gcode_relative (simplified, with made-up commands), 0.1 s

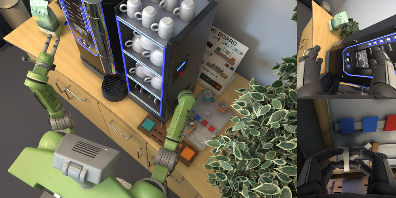R 602 -135 32, 3 0 -100, -28 -96 -1, 10, tips 18 -14 131, 18 13 131, -18 13 131, -18 -14 131. L 444 524 440, 74 50 -44, 60 -20 78, 126, tips 18 74 147, 18 -74 147, -18 -74 147, -18 74 147. Base. Camera -19 -275 1493, 39 23 -89, 47 -88 -2

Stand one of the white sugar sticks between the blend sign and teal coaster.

T1 G91 G1 X-10.7 Y-0.9 Z12.2 A-0.2 B-3.2 C-0.3 S0.0
T1 M100 (thumb) 0.0 1.0 -1.1
T1 M100 (index) 0.0 -1.0 -0.5
T1 M100 (middle) 0.0 -1.4 -1.0
T1 M100 (ring) 0.0 1.0 -0.5
T2 G91 G1 X-0.3 Y0.2 Z0.1
